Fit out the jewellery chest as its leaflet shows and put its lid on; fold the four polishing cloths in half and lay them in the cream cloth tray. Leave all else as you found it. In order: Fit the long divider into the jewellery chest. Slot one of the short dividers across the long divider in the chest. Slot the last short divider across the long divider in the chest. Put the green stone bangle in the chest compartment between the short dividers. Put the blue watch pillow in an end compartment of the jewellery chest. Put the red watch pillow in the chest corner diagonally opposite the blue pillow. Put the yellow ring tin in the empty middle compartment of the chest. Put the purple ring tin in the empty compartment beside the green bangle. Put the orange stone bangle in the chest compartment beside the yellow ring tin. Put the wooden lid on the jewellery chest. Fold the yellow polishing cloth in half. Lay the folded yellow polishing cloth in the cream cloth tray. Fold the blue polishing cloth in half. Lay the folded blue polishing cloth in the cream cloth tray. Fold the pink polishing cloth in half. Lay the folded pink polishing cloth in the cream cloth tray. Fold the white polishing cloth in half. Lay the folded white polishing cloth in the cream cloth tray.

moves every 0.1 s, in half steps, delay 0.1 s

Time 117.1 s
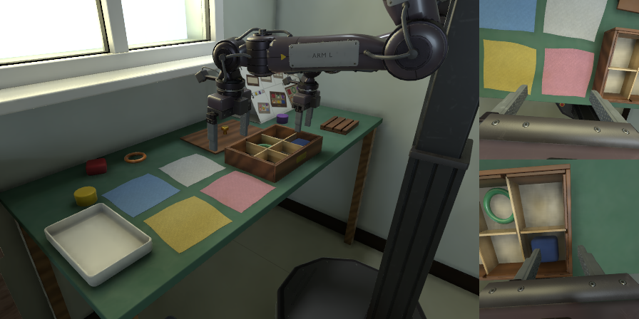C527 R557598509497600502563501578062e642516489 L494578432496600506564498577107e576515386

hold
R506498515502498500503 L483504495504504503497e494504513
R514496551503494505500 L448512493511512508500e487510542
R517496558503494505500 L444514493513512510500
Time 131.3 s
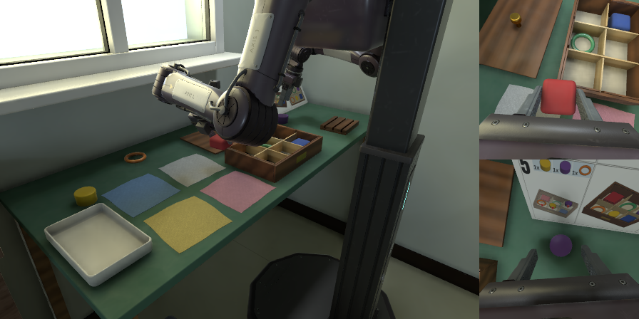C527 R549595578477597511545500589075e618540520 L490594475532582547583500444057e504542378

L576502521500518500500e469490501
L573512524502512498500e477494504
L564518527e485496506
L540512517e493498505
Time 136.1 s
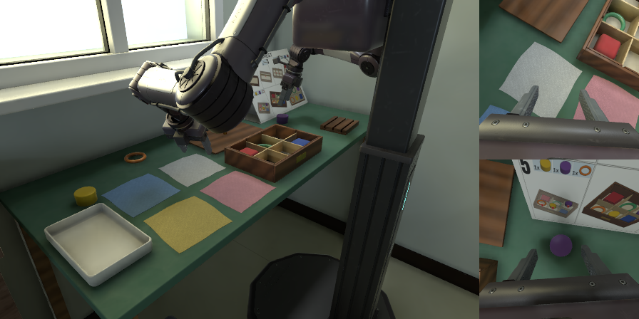C527 R549595578477597511545500589075e617541520 L467596457517586547596496473069e492527361

L420504454494470501500
L420502456494470501503
L420502454494468501500
L418502454494468501500
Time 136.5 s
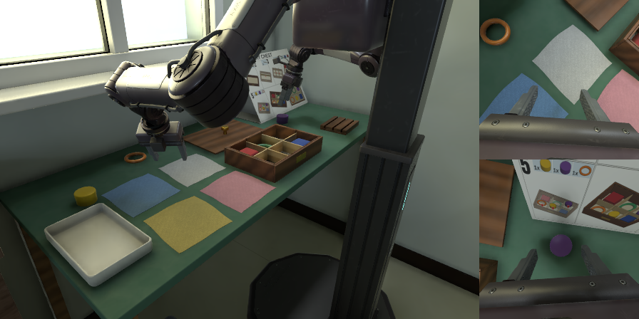C527 R549594578477597511545500589075e617541520 L449597448506589546600495496072e490524358

L420504454492470501500
L420502454492470501503
L422502455494470501500
L422502455494470501500
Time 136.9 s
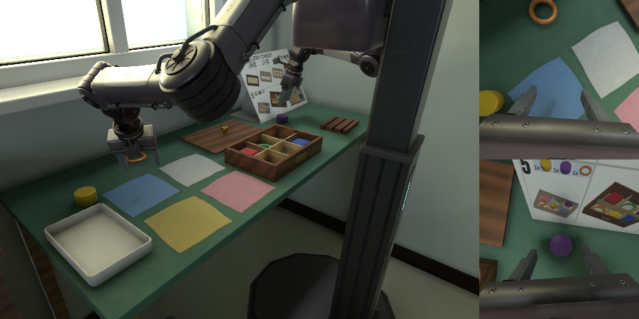C527 R549594578477597511545500589075e617541520 L431598438496591541598496520075e487522359

L420504454492470501500
L420504454492470501500
L424504455494470501500
L430510460494472501503
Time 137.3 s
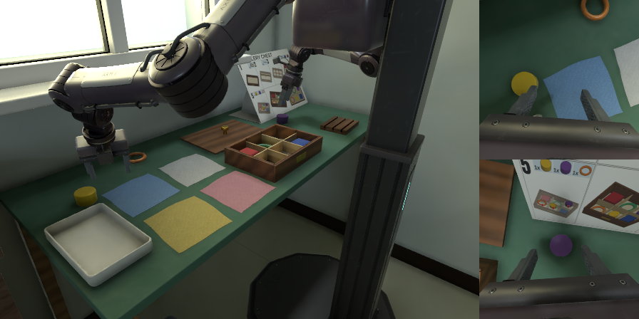C527 R549594578477597511545500589075e618541520 L413599428487593534591498542075e483522362

L441530478496480501500
L456548497498490502500
L477546504
L491532507
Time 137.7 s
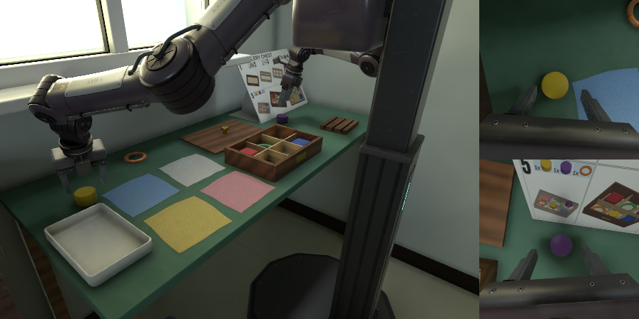C527 R549594578477597511545500589075e618541520 L399606423482594529583499555076e477523370

L495526505
L495524503500500502500
L500514502
hold
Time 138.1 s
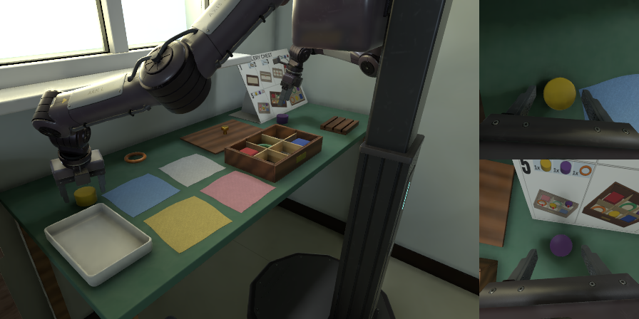C527 R549594578477597511545500589075e618541520 L397613424481594529583500555078e476524375

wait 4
L502498500
hold
L504496501
hold
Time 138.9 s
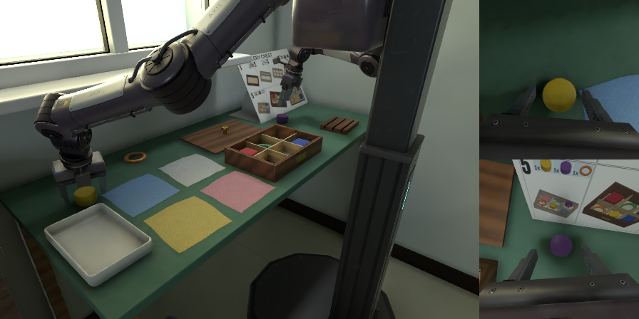C527 R548595578477597511545500589075e618541520 L397614424481594529583500555078e476525375

hold
hold
L502500500500500500496
hold
L502498500500500500496
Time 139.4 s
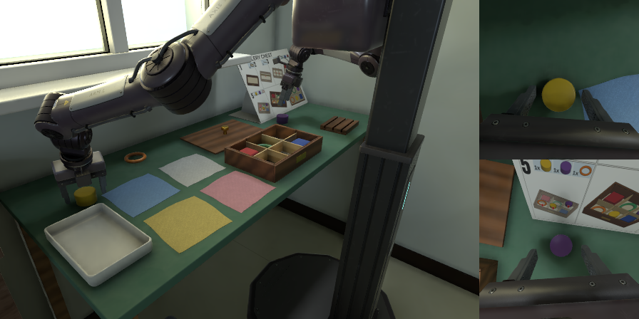C527 R549594578477597511545500589075e618541520 L397613424481594529583500555078e476525375

hold
hold
L502498498500500500496
hold
L500496500500500500496
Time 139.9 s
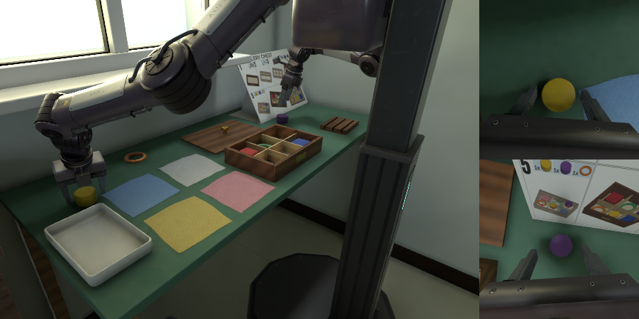C527 R549594578477597511545500589075e618541520 L398613424481594529583500555074e476525375

hold
L502498500500500500496
hold
hold
hold
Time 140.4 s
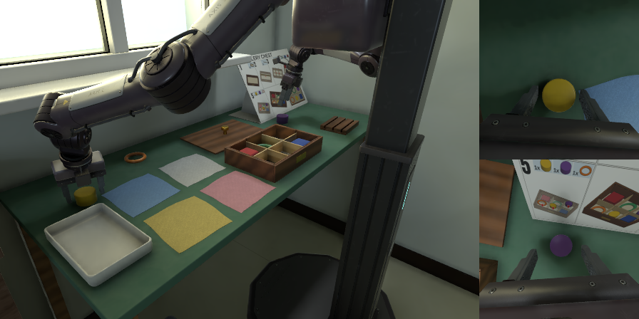C527 R549595578477597511545500589075e618541520 L397613424482594529583500555070e476525376

L502498498500500502496
hold
L502498498500500500496
hold
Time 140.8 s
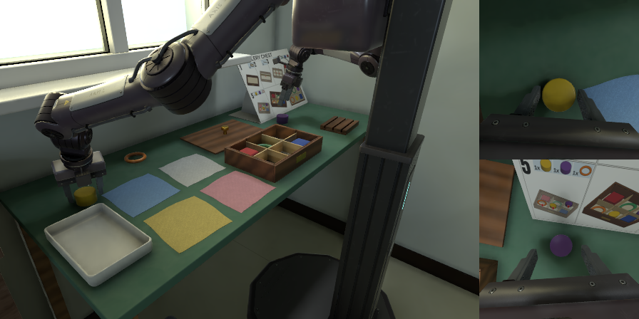C527 R549594578477597511545500589075e618541520 L397613424481594528583500555063e476525375

L502498500500500500496
hold
L502498500500500500496
hold
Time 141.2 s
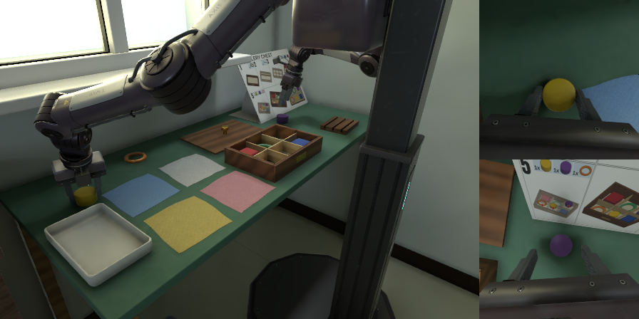C527 R548595578477597511545500589075e618541520 L397613424481594528583500555055e476525375

L502498500500500500496
hold
L502498500500500500496
L502498500500500500505
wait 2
L506488499
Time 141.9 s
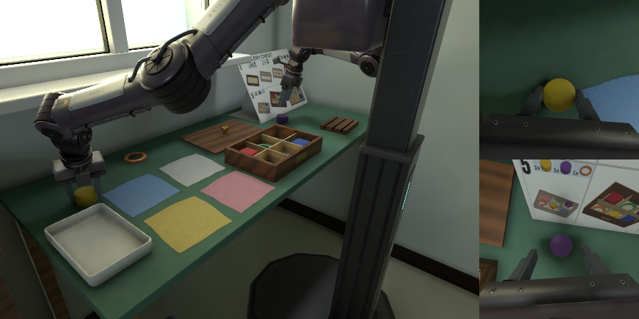C527 R549594578477597511545500589075e618541520 L397613424481594528583500555053e476525376

L509478497
L509474495
L514476498
L537468506
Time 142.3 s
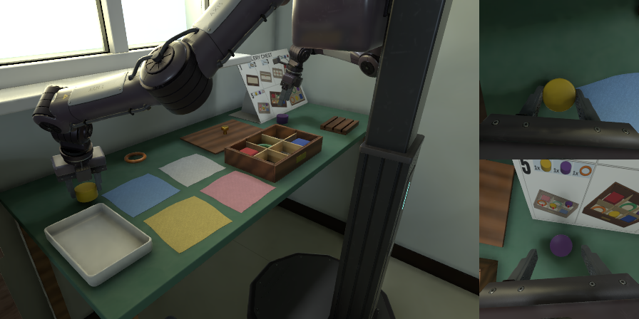C527 R549594578477597511545500589075e618541520 L399609424481594528583500555053e477524373

L564460517e537504460
L578458521
L577460523502502500500
L579472527502510500500
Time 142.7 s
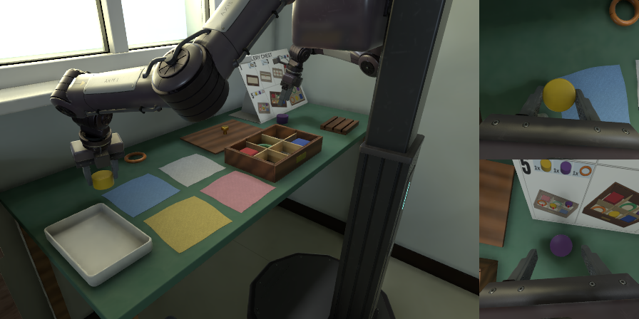C527 R548594578477597511545500589075e618541520 L410602427481594528583500555053e484524364

L580482531500518500500
L582488534500524500500
L583492536500526498500
L585496536500526498500
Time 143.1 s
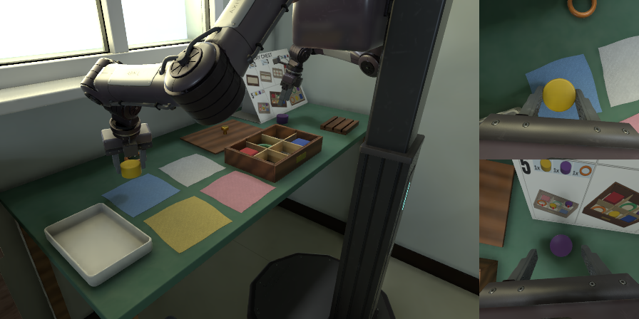C527 R548595578477597511545500589075e618541520 L430597435485594531590500543053e489523358

L585496536500526500500
L585494536500528500500
L583494536500526500500
L584496534500526500500
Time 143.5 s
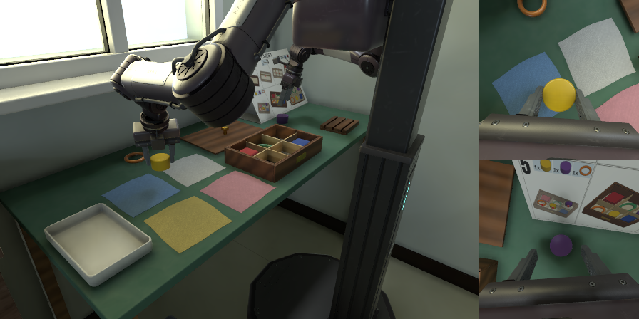C527 R549594578477597511545500589075e617541520 L448596443492594533597500524053e492523356

L584496534502526498500
L584494534502526498500
L584494534500526500500
L584494534500526500500
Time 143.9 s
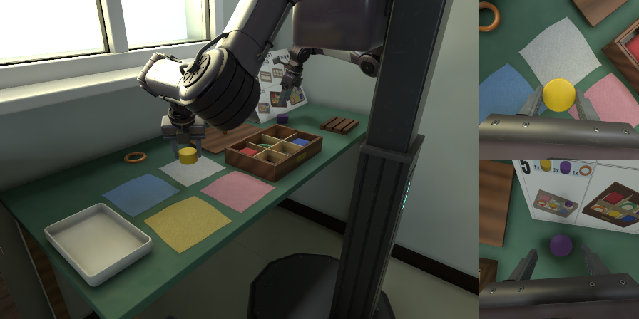C527 R549595578477597511545500589075e617541520 L466596450499594534600500504053e494525356

L583494536500526500500
L584496534500526500500
L584496534500526500500
L582494534500526500500
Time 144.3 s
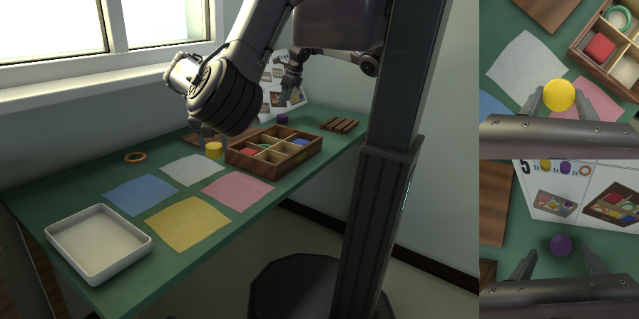C527 R549595578477597511545500589075e617541520 L485595458505594534599500484053e496529360

L584494534500528500500e512532536
L584494532500526498500
L584494532500526498500
L582494534500526500500e488520547
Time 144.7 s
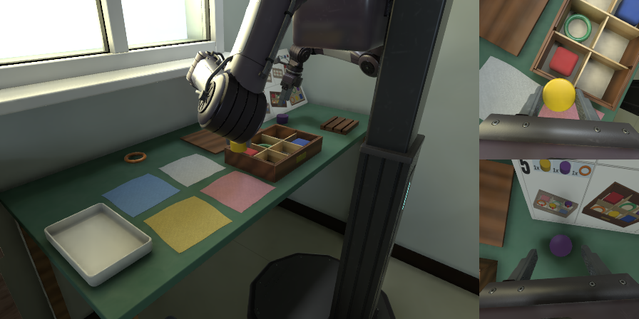C527 R549595578477597511545500589075e617540520 L503594466512594532594500465053e498535368

L584496534500526500500e473512550
L582496532500526500500e472512556
L582496532500526500500e471512564
L582498532500526498500e468508572
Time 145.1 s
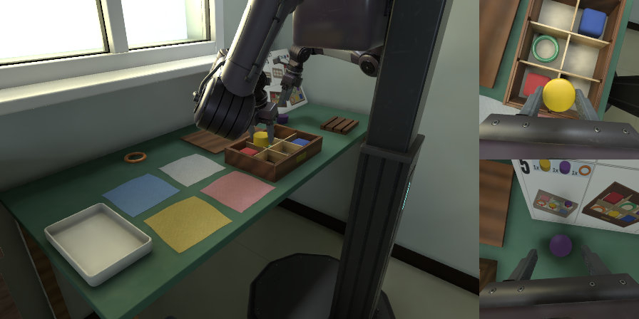C527 R549595578477597511545500589075e617540520 L519593473517594529586500449053e495539379

L580502533500524498500e473506575
L573516534500516500500e491508567
L563528533e510512548
L538520518
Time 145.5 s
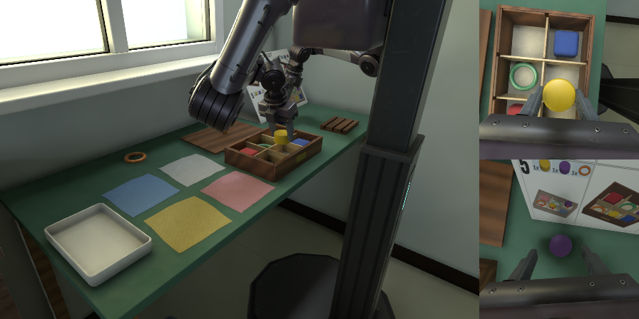C527 R549595578477597511545500589075e617540520 L538596482522594526576500435053e490541395

L512504504
L500498498
hold
hold
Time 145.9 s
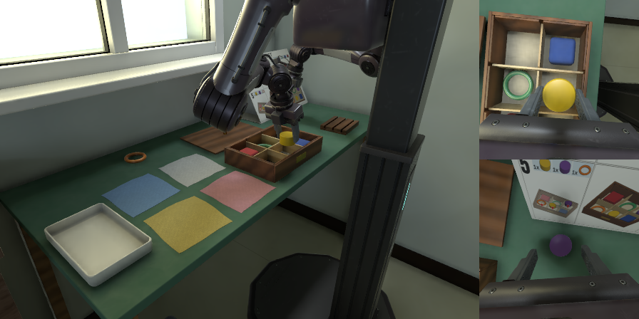C527 R549595578477597511545500589075e618540520 L541597484522594526576500435053e492542398

hold
L500500498
L499500496
hold
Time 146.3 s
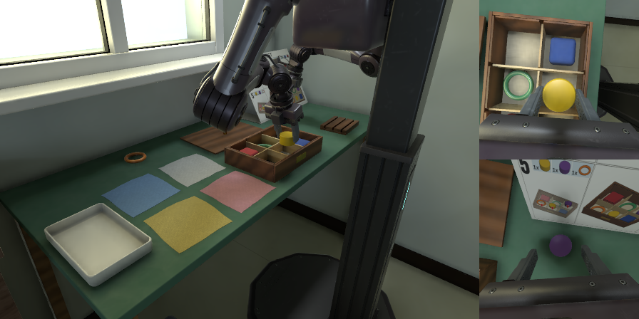C527 R549595578477597511545500589075e617540520 L541597484522594526576500435053e492542398

hold
hold
L500512498
L500526498
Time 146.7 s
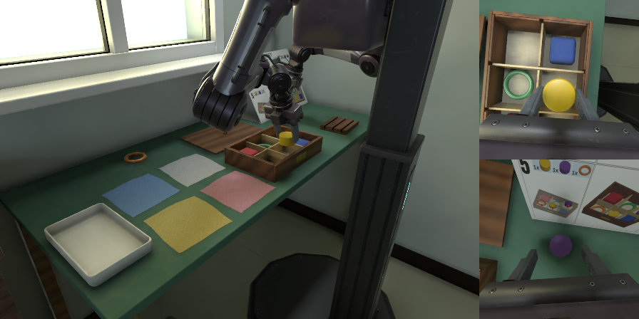C527 R549595578477597511545500589075e617540520 L541598484522594526576500435053e492542397

L500532498
L500530498
L500530498
L500528498
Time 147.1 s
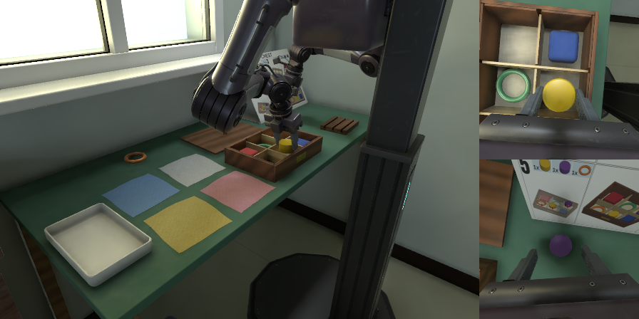C527 R549595578477597511545500589075e617540520 L541605484522594526576500435053e491542396

L501524496
L500520498
L500516498
L500512498
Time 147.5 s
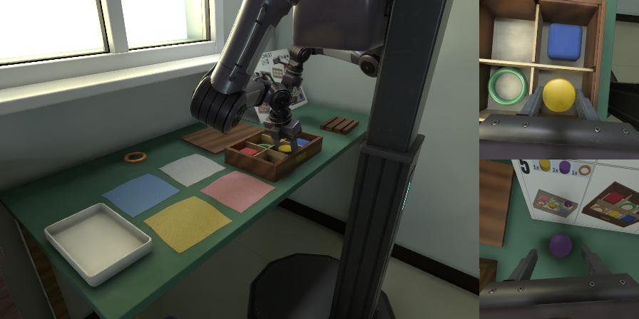C527 R549595578477597511545500589075e617540520 L541610484522594526576500435053e491541395

hold
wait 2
L500498498500500500510
L500500498500500500505
hold
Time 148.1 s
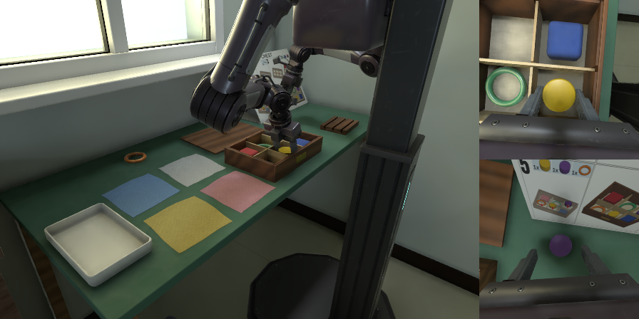C527 R549595578477597511545500589075e617540520 L541611484522594526576500435053e491541395

hold
L501498496
hold
hold
hold
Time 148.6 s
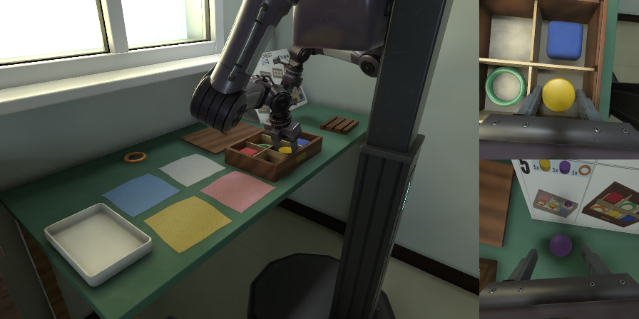C527 R549595578477597511545500589075e617540520 L541611484522594526576500435058e491541395

L500480498
L499458496
L499450496
L493452493
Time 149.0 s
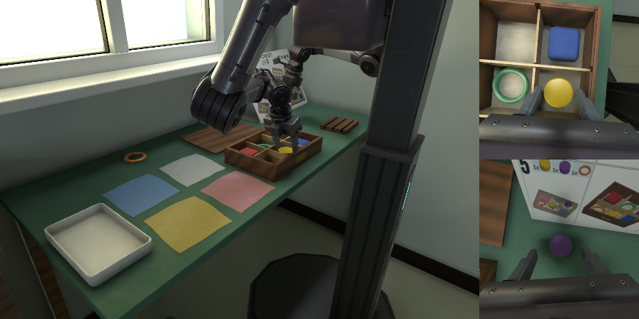C527 R549595578477597511545500589075e617540520 L540605483522594526576500435058e491541395

L470454487
L442460480500498500497
L430476482502486500500
L429490486502474500500
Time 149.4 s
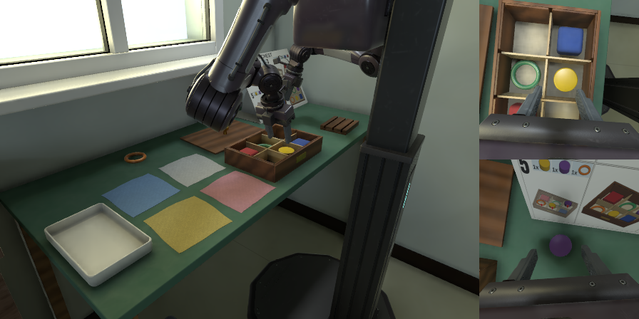C527 R549595578477597511545500589075e617540520 L532596481522594527577500437058e489540393

L431496489502468500500
L433498489502468498500
L433500489502468498497
L433502489504466501500
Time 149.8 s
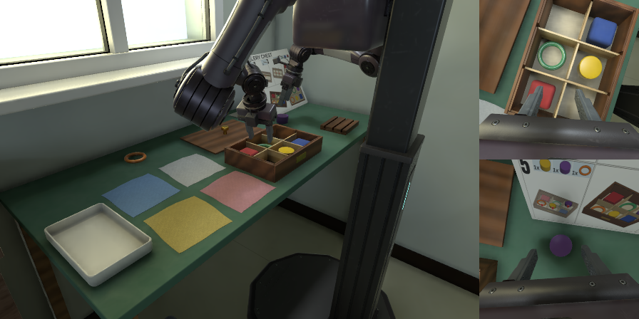C527 R549595578477597511545500589075e618540520 L518596479516593532589500454055e486536384

L433502489504466501500
L431500489502468500495
L431500489502468500500
L433502489502468500500
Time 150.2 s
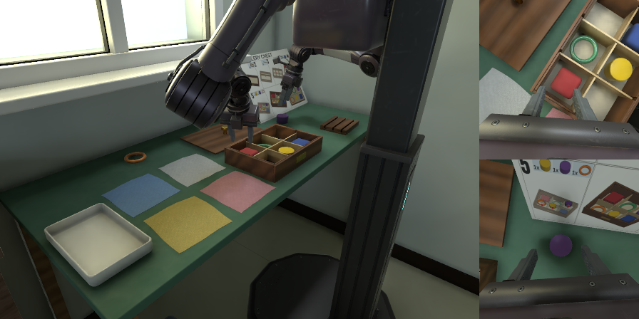C527 R549595578477597511545500589075e618540520 L501596477507593537598501481047e484531376

L433502489502468500500
L433500489504468501496
L431500487504468501500
R500500498 L433500487502468498500
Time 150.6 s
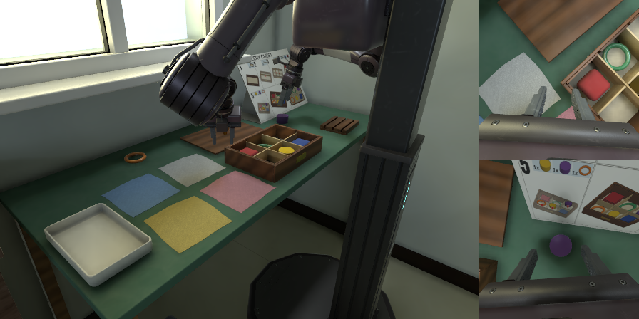C527 R549595578477597511545500589075e618540520 L486596474497592539600501505043e483528371

R500510498e506498503 L433500489502466498500
R502522498e512496502 L431502489502468500496
R502526500 L425508490502468502500
R502526500 L418512491502470502500
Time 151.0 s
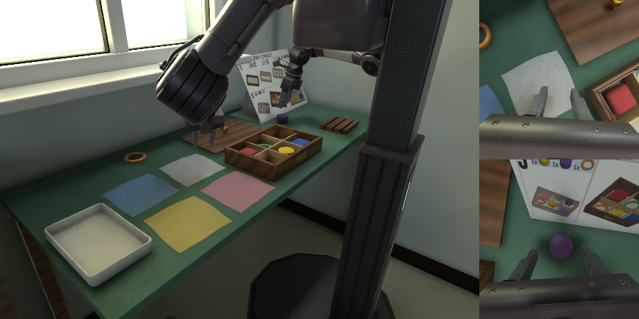C527 R549597578477597511545500589075e619540520 L472597472489592539596500527039e483526368

R500526498 L412514492502470500500e490498509
R500526498 L410516493502470500500
R500526500 L410516493502472502500
R502528500 L410518491502472502497
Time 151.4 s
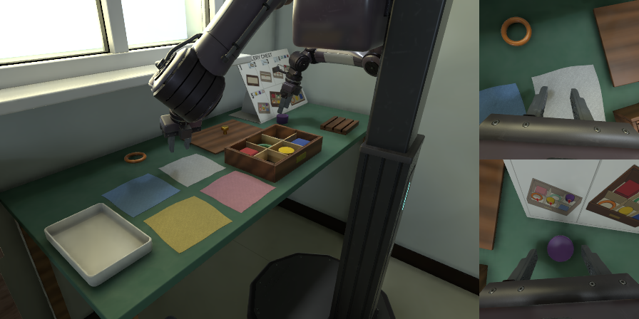C527 R549604578477597511545500589075e620540518 L451601471479591536586500551039e482526370

R502526500 L410516491502470502500
R502526500 L410516491502470502500
R502526500 L410516493502472502500
R500524500 L416516492502474502500
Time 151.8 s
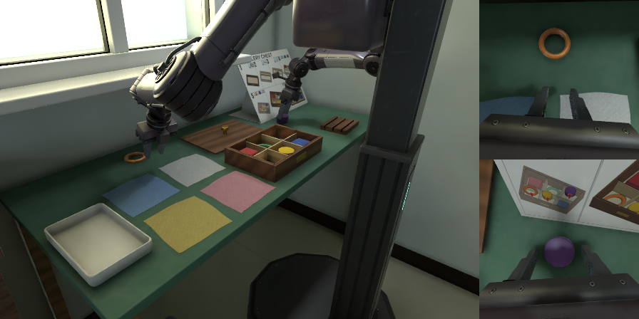C527 R549610579477597511545500589075e620540518 L431605469471590531573500568036e480528375

R500514500 L450508494502482500500
L486502498
hold
hold
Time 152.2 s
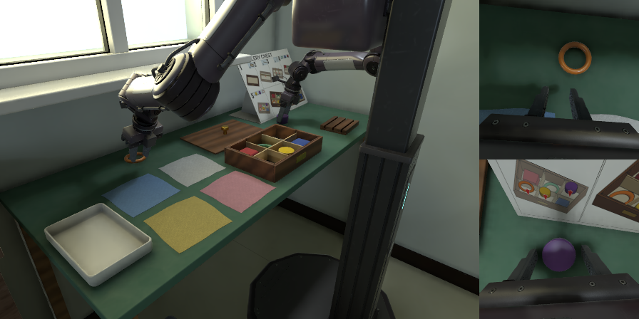C527 R548613579477597511545500589075e620540518 L421607469467590529565499576036e479530380

hold
L500498498
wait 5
R502498498
hold
R502498498
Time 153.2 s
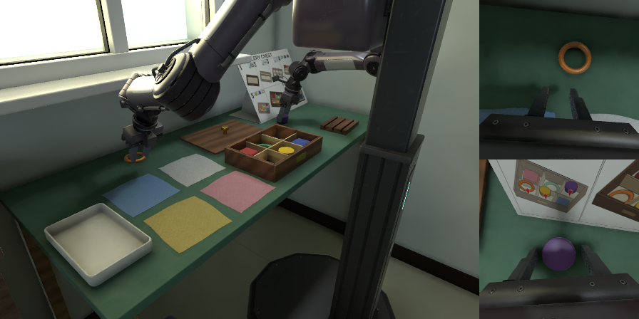C527 R549613579477597511545500589075e621540518 L421607469467590529565500576036e479530380

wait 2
R500498498500500500496
hold
R500498498500500500496
R502500498500500500496
hold
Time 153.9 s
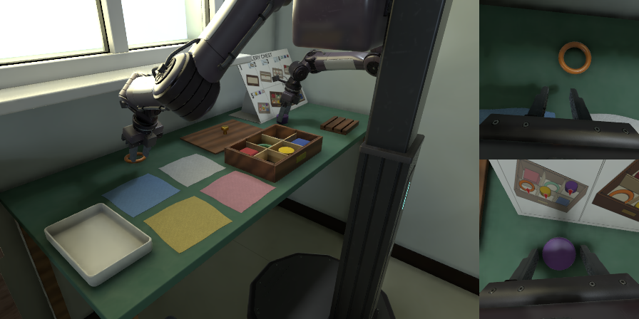C527 R549613578477597511545500589071e621540518 L421607469467590529565500576036e479530380

R502498498500500500496
hold
R500498500500500500496
hold
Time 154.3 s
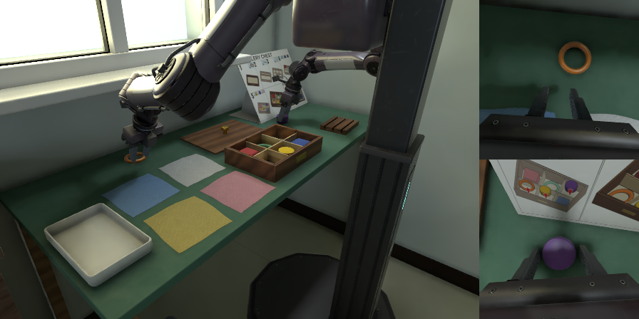C527 R549613578477597511545500589063e621540518 L421607469467590529565500576036e479530380

R502500498500500500496
hold
R500498498502500500496
hold
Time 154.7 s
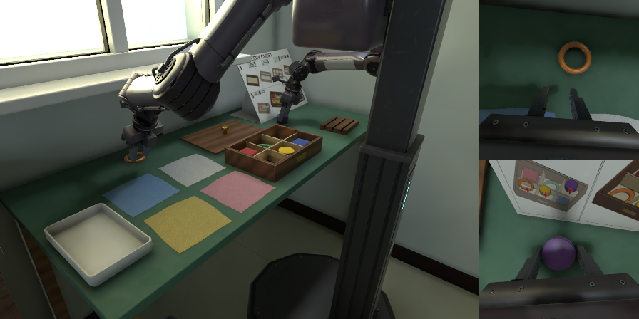C527 R549613579477597511545500589055e621540518 L421607469467590529565500576036e479530380

R502498498500500500496
hold
R500498500500500500496
hold
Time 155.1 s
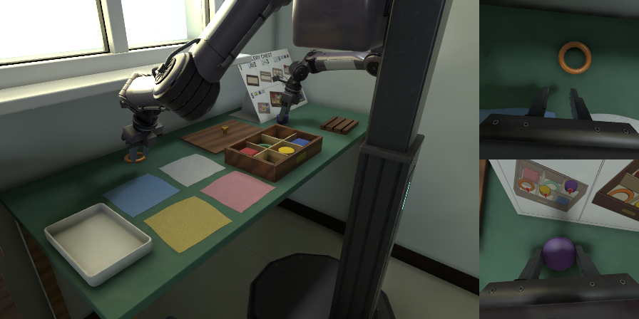C527 R549613579477597512545500589053e621540517 L421607469467590529565500576036e479530380

R500498498500500500496
R502500498500500500505
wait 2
R503490496
R503480494
R503474494
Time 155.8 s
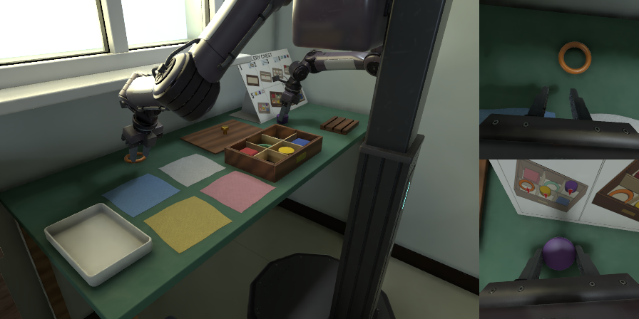C527 R549612578477597511545500589053e621540517 L421607469467590529565500576036e479530380

R504472490
R498460477
R492448464
R491444456e506496501
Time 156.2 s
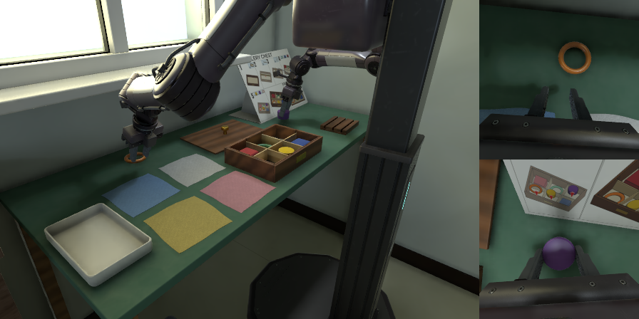C527 R549607577477597512545500589053e622540516 L421607469467590529565500576036e479530380

R490448452e521482520
R491462446500504500500e530476525
R490478440500508500500e531476519
R489490431498508502500e530476515
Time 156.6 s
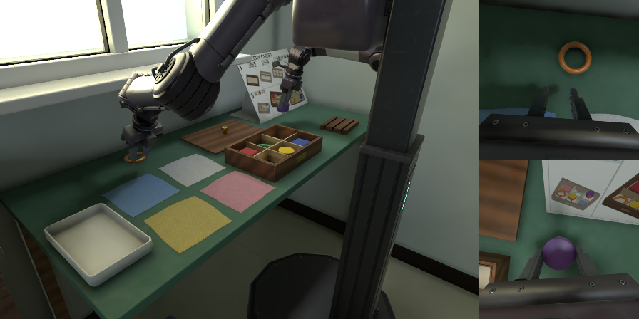C527 R547595566477597513546499589053e626537518 L421607469467590529565500576036e479529380

R488494427498510502500e526476516
R488496427500510500500e518484511
R490496427500510500500e507500493
R490498427500510500500
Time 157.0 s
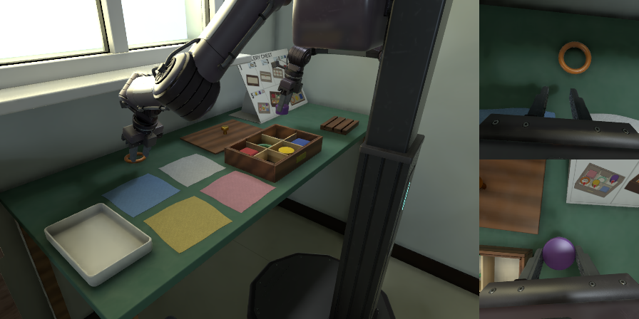C527 R544594550478597514552500585053e632532521 L421607469467590529565500576036e479529380

R490498427500510500500
R489496429500510502500
R489496429500510502500e495516457
R489500429500512500500e498512465
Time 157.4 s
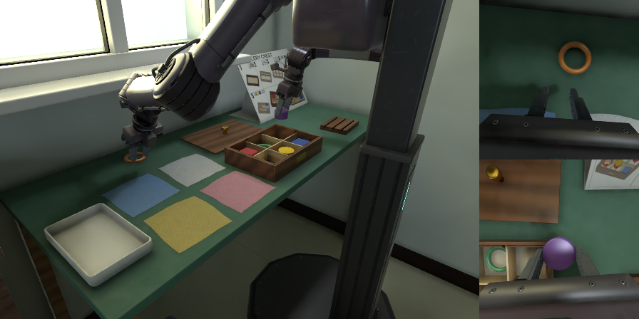C527 R541593535479597515559500581053e632535515 L421607469467590529565500576036e479530380

R487504431500510500500e500498498
R484516435500506500500e500484547
R485526445
R493520470
